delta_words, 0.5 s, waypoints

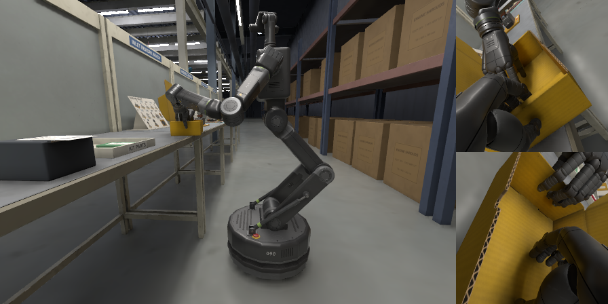R -263 100 1307, -21 98 2, -18 -2 -98, 60, tips 13 10 124, 19 85 125, 4 86 125, -13 87 122, -28 89 109. L -234 69 1149, -2 97 23, 0 23 -97, 4, tips 18 -46 120, 25 -66 124, 2 -65 121, -15 -71 122, -32 -64 110. Base. Camera 938, 0 18 98, 100 2 0

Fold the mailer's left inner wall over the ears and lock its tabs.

R right 3 down 12 away 2 tipaway 1 tipright 1 open 2t501499500i502499501m500501500r500500500l500500500 L up 2 near 2 tipnear 3 ccw 1 close 4t503476485i499508498m500505498r500500500l502509498 B501501500
